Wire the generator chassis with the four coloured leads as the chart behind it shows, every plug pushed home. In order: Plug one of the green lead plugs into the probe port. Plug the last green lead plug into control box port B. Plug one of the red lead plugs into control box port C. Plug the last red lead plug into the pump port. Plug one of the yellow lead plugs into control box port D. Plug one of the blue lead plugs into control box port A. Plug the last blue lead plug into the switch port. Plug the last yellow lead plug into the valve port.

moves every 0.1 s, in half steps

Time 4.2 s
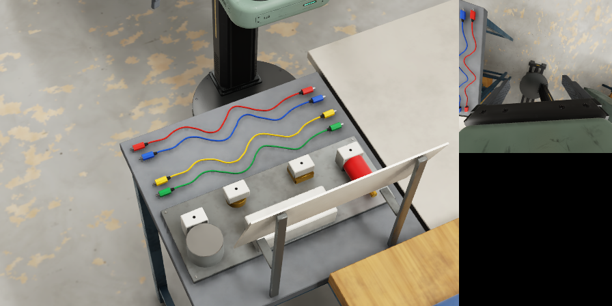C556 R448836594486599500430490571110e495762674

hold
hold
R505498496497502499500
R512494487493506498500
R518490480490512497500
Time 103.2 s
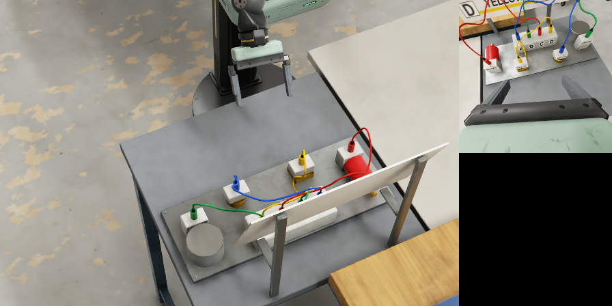C556 R523853523517573434403499475110e463786633

hold
hold
hold
hold
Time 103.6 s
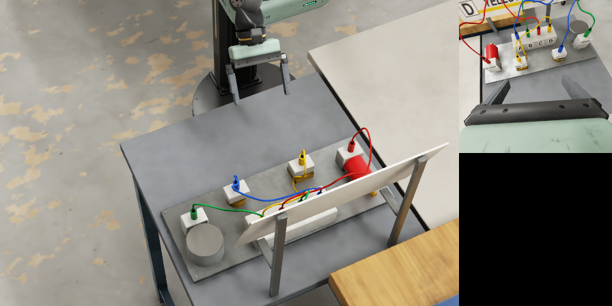C556 R522853523517573434403499475110e462786633

hold
hold
hold
hold
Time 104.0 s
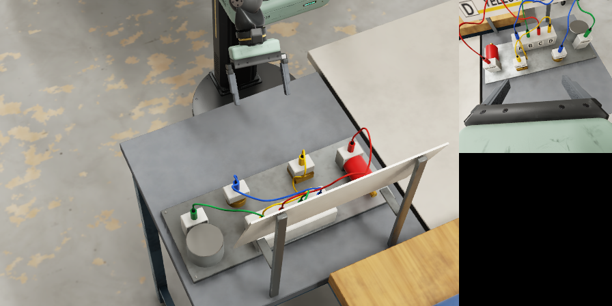C556 R522853523517573434403499475110e462786633

done
